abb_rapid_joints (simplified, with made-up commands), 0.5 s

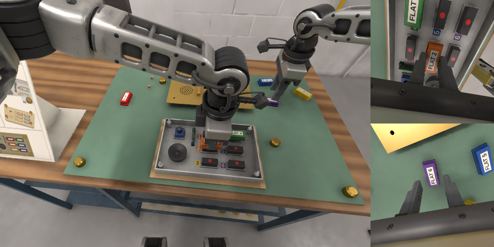R joints 97 43 -115 76 -80 72 133, 527 -287 65, 0 0 -100, 98 -21 0, 37. L joints 95 1 -107 97 -87 73 -1, 344 -67 67, 0 0 -100, -100 10 0, 21. Torso joints 424. Base. Head 0 53. Camera 114 0 449, 60 0 -80, 0 -100 0
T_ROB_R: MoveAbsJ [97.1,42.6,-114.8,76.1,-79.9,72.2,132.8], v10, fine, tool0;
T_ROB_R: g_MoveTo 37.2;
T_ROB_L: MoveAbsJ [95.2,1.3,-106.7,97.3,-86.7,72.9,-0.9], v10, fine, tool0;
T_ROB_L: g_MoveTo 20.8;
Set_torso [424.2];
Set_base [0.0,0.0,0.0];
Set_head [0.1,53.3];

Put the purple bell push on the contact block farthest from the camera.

T_ROB_R: MoveAbsJ [94.7,42.0,-115.0,75.1,-80.7,70.0,132.6], v50, fine, tool0;
T_ROB_L: MoveAbsJ [94.5,1.2,-107.4,97.1,-87.5,72.3,-0.8], v20, fine, tool0;
T_ROB_L: g_MoveTo 0.2;
